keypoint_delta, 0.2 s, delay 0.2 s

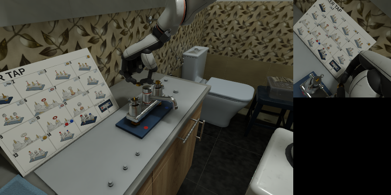R -38 293 588, -1 100 2, -95 -1 32, 4, tips 24 47 155, 26 81 157, 9 64 89, -14 61 79, -31 60 72. Base. Camera 453, -1 52 86, 100 2 0

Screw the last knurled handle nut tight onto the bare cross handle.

R490505440495500501501500488t501506498i501494497m500500500r500500500l501500500
